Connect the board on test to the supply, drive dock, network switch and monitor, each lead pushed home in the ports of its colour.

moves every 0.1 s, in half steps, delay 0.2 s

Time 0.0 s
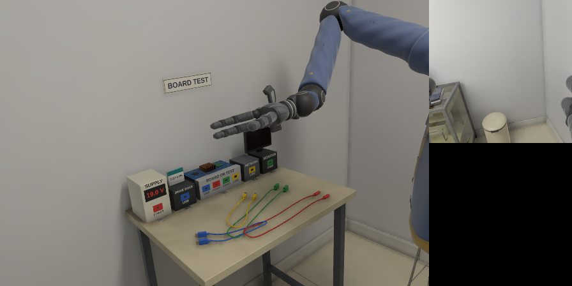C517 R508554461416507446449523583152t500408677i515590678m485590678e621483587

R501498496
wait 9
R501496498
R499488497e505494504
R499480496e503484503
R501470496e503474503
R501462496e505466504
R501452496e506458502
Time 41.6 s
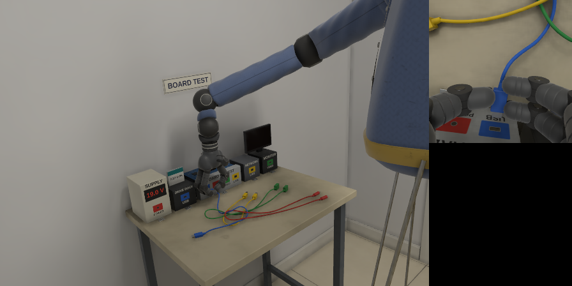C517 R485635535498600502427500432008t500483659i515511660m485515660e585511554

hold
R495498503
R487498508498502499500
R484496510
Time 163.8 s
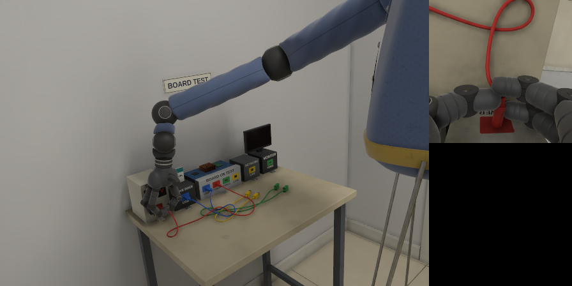C517 R439637504484598493425483436000t500490656i515500657m485513660e553518534

hold
R494494505t500520487i500486491m500478487
R499496497t500509493i500498496m500488492
R501496496t500494500i500515502m500503498
Rt500486503i500523504m500511500
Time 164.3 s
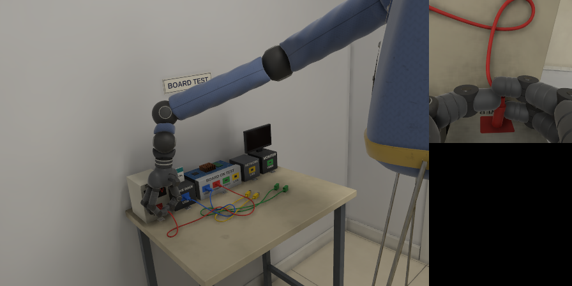C517 R439637504483598494425483436000t500490656i515500657m485513661e553519534

Rt500485503i500523503m500511500
Ri500517502
Rt500497501i500505501m500503500
Ri500499500
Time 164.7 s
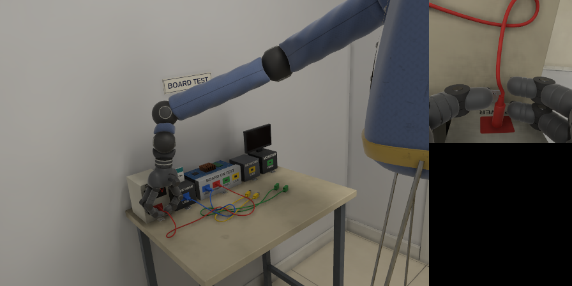C517 R439637504484598493425483436024t500476658i515522660m485522660e554518534

Rt500501500
hold
R501496498t500497500i500503500m500503500
R503488497i500503500
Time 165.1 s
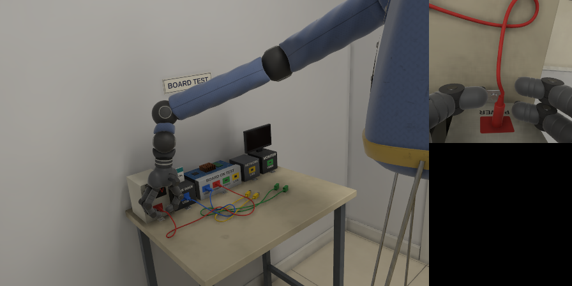C517 R439637504484598493425483436027t500475659i515524660m485524660e553518534

R506478494
R509472492
R511470493e505484510
R514466490
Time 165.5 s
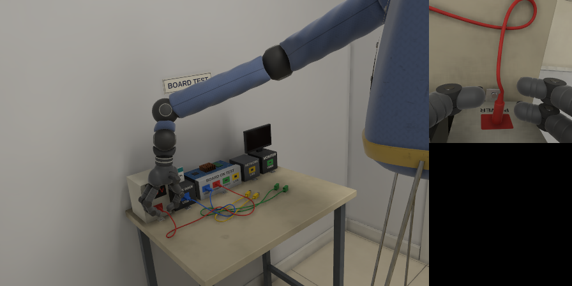C517 R440634503484598493425483436032t500472659i515527660m485527660e555517535

R521464488
R535464490500504500500
R550468501497508501500
R576478520497512501500
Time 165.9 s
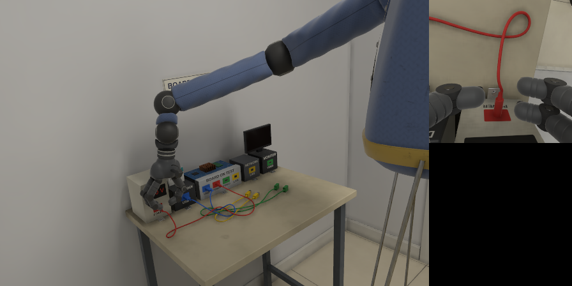C517 R444627502483598494424483437033t500472659i515527660m485527660e559514539

R597490537497516501500
R612498552497520501500e615502553
R620502559497522503500e626498552
R625504562497524503500e636498547
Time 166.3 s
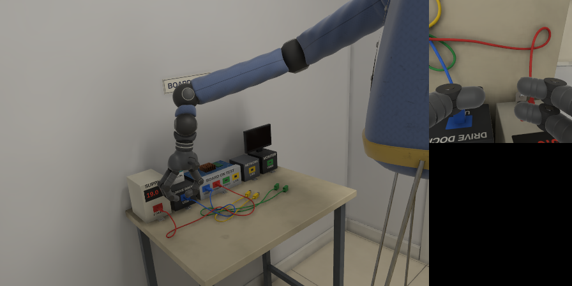C517 R463624509481598494418481446033t500472659i515527660m485527660e579514550

R629504562497524503500e641498538
R629500564497524503500e643492532
R627500563497524501500e643488526
R625500562497524501500e639484519
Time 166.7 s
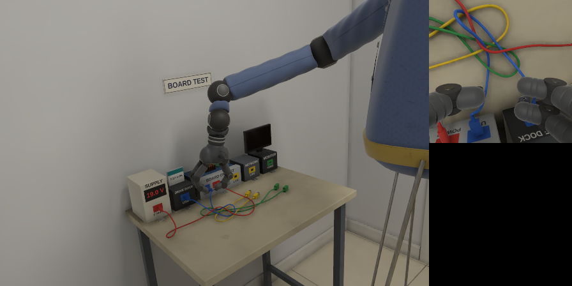C517 R489625523478597496410478461033t500472659i515527660m485527660e608512559

R624502560497524503500e639478512
R620504559497524503500
R616504558497522503500
R609504553497520501500
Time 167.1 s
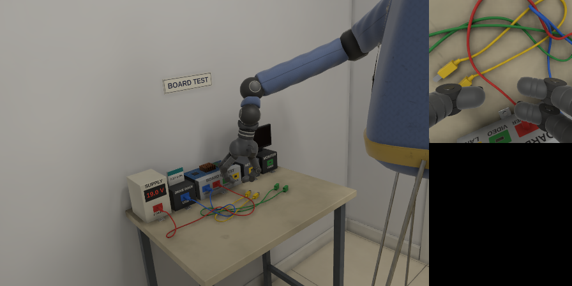C517 R515626536475597499406475478033t500472659i515527660m485527660e637508562

R604506550497520501500
R596506547499520502500e595468490
R591506545499518502500
R576506539499514502500
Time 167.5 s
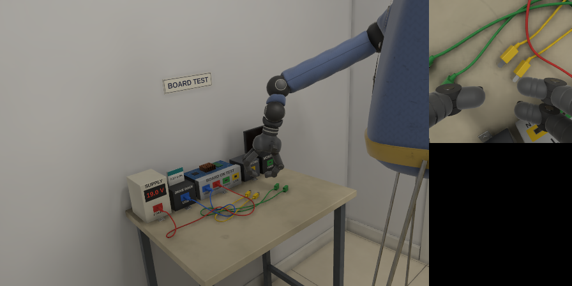C517 R537628548474596501404474493033t500472659i515527660m485527660e660503560

R566510531499512502500
R550516522499510502500
R535518515499506502500
R517512505
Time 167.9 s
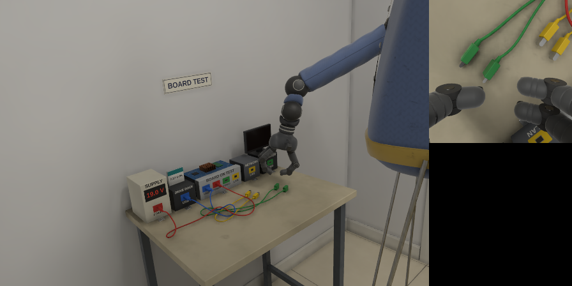C517 R551630556472596503404472502033t500472659i515527660m485527660e673498558

hold
hold
hold
Rt500499508m500494506
hold
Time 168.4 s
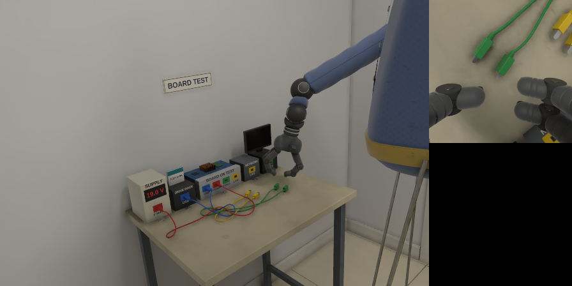C517 R553632557472596503404472503033t500472659i515527660m485527660e674498557

Rm500496506
Rt500500502m500503506
Rt500500501m500506506
Rm500507506
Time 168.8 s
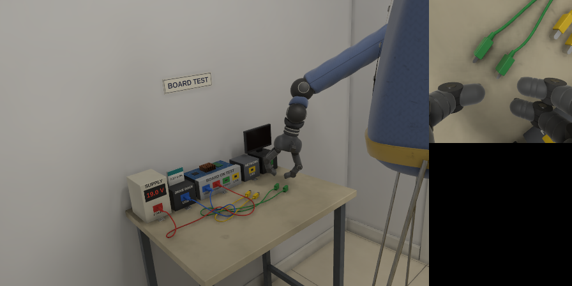C517 R553632557472596503404472503032t500471667i515527660m485524668e674498557

Rt500500501m500508506
Rm500508505
hold
Rm500503502
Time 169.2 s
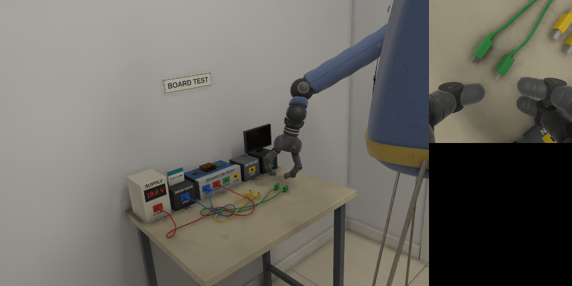C517 R553632557472596503404472503038t500470668i515527660m485534676e674498557

Rm500501501
Rt500498501
Rt500496503
Rt500494505
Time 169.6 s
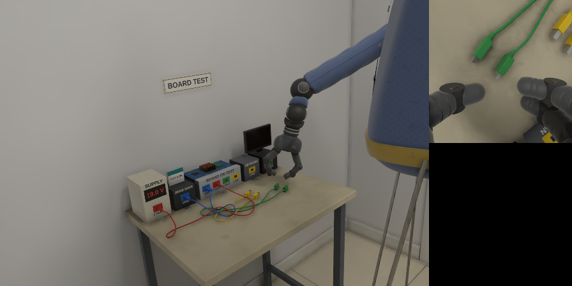C517 R553632557472596503404472503039t500470669i515527660m485537678e674498557

Rt500493505
Rt500492505
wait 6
Rt500523500
Rt500530497
Rt500531495
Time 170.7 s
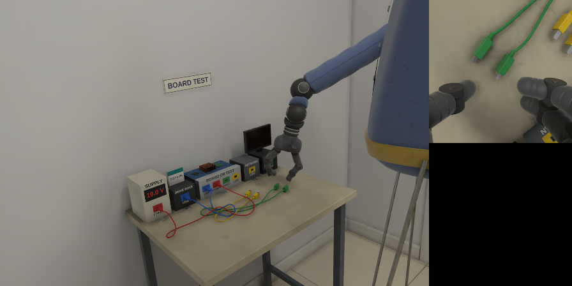C517 R553632557472596503404472503046t500464677i515527660m485537678e674498557

Rt500524493
hold
hold
hold
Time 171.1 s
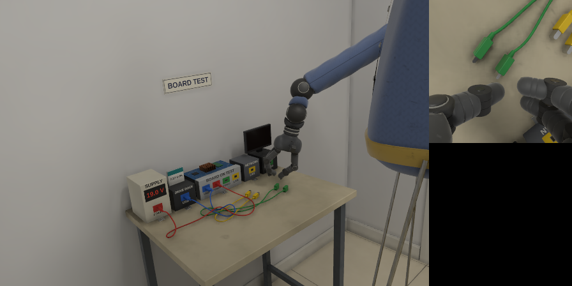C517 R553632557472596503404472503011t500498671i515527660m485537678e674498557

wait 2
R500506485500502500500
R502514473
R503518465
R502516467
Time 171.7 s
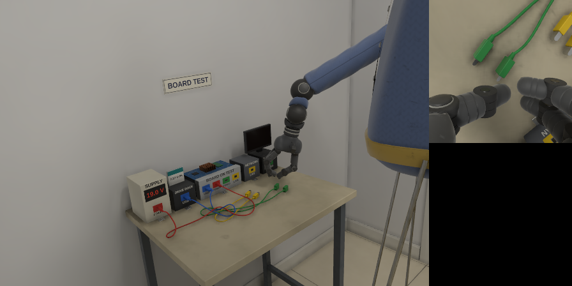C517 R553634554472596503404472504009t500501670i515527660m485537678e674499557

R500516479
R500516492
R501518496
R501516496
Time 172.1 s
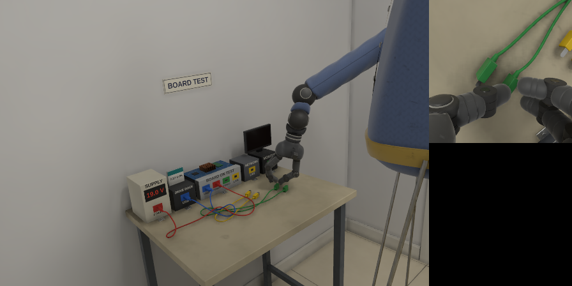C517 R554638550472596503404472504009t500501670i515527660m485537678e673502557

R501514496
R501510498
R501506498
hold
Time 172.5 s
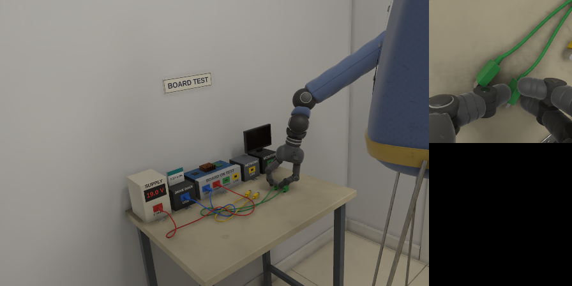C517 R554642550472596503404472504008t500501670i515527660m485537678e673503557

Rt500499501
R501500498501500498500t500498501
Rt500497502
Rt500500501
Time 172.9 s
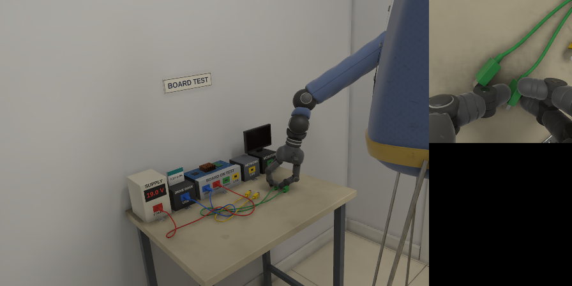C517 R554642550472596503404472504009t500500670i515527659m485537678e672503557

Rt500501499m500490500
Rt500503498m500483501
Rt500502498m500483501
Rt500500499m500484499
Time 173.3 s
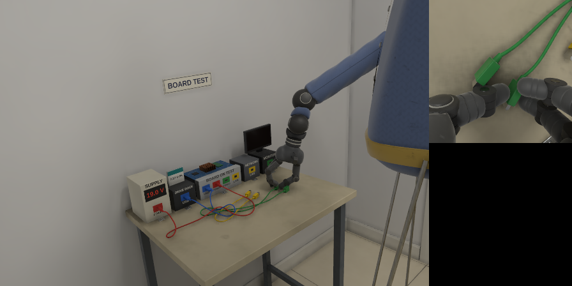C517 R554642550472596503404472504005t500500670i515527659m485528679e672503557

Rm500480497
Rt500501500m500479496
Rt500503500
Rt500504500
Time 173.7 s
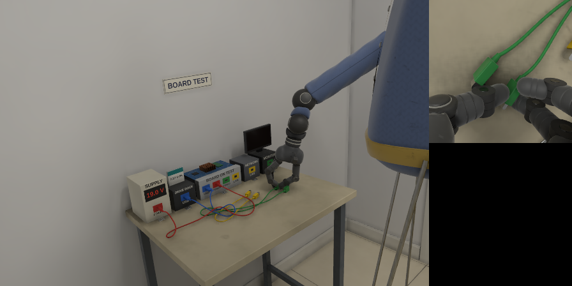C517 R553641550472596503404471504003t500498670i515527660m485521681e672503557

Rt500505500
Rt500506499
hold
hold
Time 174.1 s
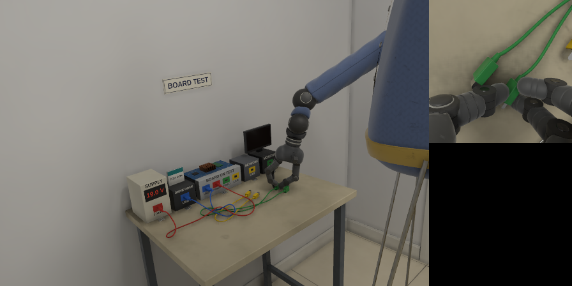C517 R553641550471596503404471504002t500500672i515527660m485521682e673503557

R503496499t500503497
R503486497e499488504
R503476497501496498500t500502496
R502470494500490500500
R504472489500482500500
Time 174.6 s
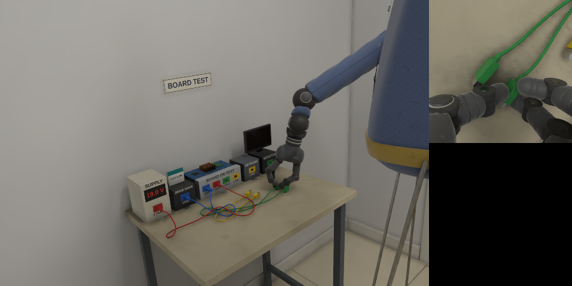C517 R554640550472596503404472504003t500498672i515527660m485519682e673501557

R504476487500472500500
R507482483500460500500
R509488478498450499500
R510494474498442499500
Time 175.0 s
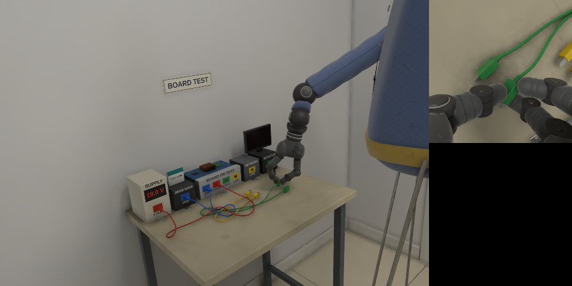C517 R555635548472596499405472488003t500496671i515527660m485518682e675499557

R508496473500436500500
R507496471500434500500
R506496468500432500500e470500509
R505498466498430499500e463500511
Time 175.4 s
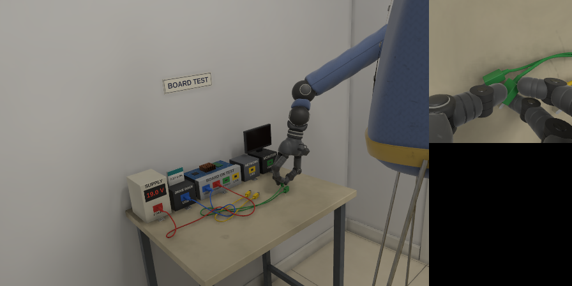C517 R557634543475596487419472449003t500496671i515527660m485518682e673498558

R503496465498430499500e457504511
R501498463501430498500
R501496463501430498500
R499498462501432498500
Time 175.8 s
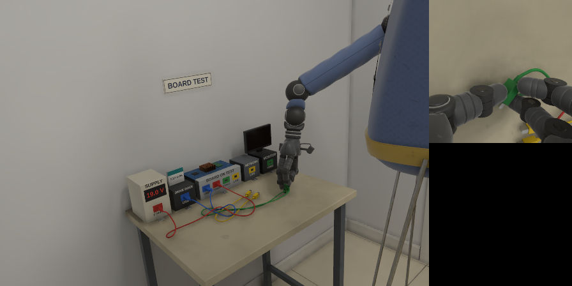C517 R558634536484596476453472416003t500496671i515527660m485518682e665498560

R499498464500436500500
R496502465498442499500
R493504468499448497500e443508509
R486508479501460498500e443508507
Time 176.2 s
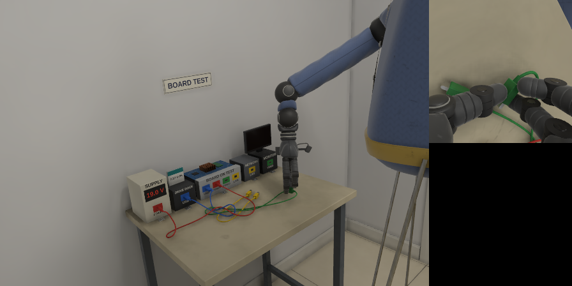C517 R558635528498596472502472404003t500496671i515527660m485518682e655501562

R478508489501474498500
R471508497501486498500
R468506502500492500500
R466504508
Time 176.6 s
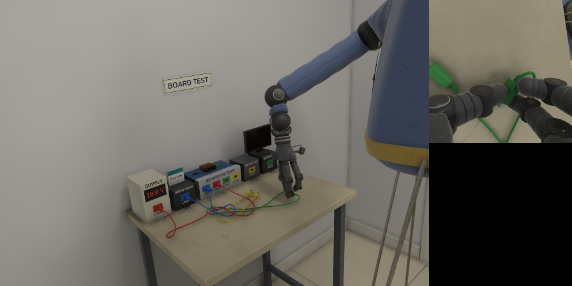C517 R555637526505596472522471407003t500496671i515527660m485518682e644503563

R466504508
R470512507
R475516505
R486514504
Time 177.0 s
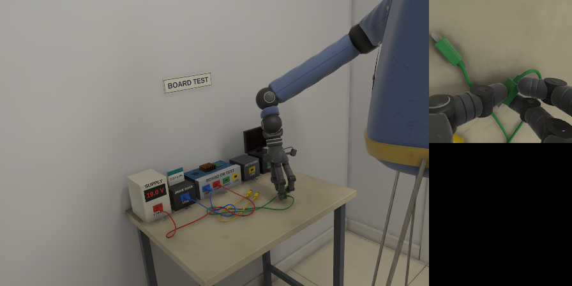C517 R548638527506596472524471407003t500496671i515527660m485518682e637505563

R492508500
R499504497
hold
hold
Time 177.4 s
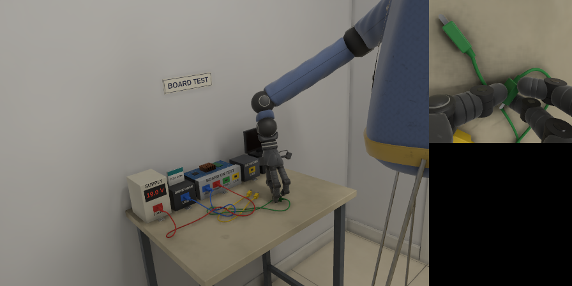C517 R545641528506596472524471407003t500497671i515527660m485518682e635506563

Rt500501500m500519500
Rt500501500m500517499
Rt500499500m500517499
Rt500499500m500513500
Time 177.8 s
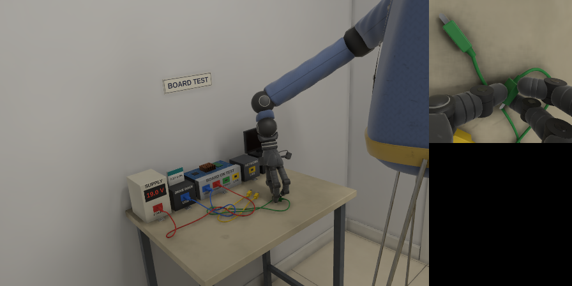C517 R545642528505596472524471407006t500497670i515527660m485525681e635507562

Rm500504501
Rm500498501
hold
hold
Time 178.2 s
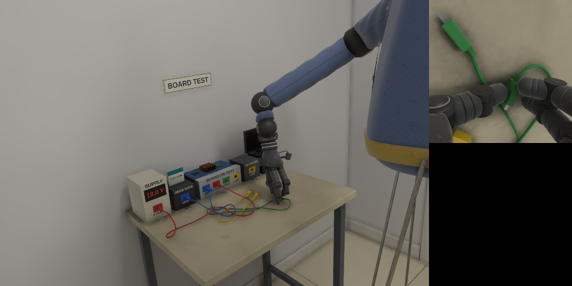C517 R545642528505596472524471407013t500497670i515527660m485539681e635507562

Rm500498500
hold
hold
R501488498
R501478498500502500500
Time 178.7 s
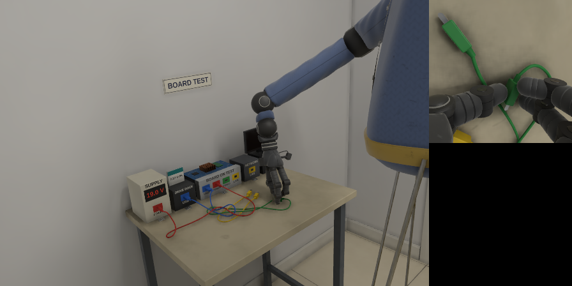C517 R545642528505596472524471407011t500497670i515527660m485534682e635507562

R498470499500506500500m500501499
R498470499500510500500m500501498
R496466501500520500500m500502497
R492464504499532502500
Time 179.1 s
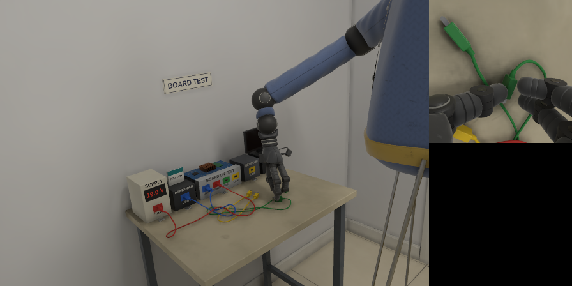C517 R545637529504596472520471406012t500497670i515527660m485534681e637505563

R491464508499544502500e544484501
R489470507499552502500e544486499
R487476508499560502500
R485484508499564502500
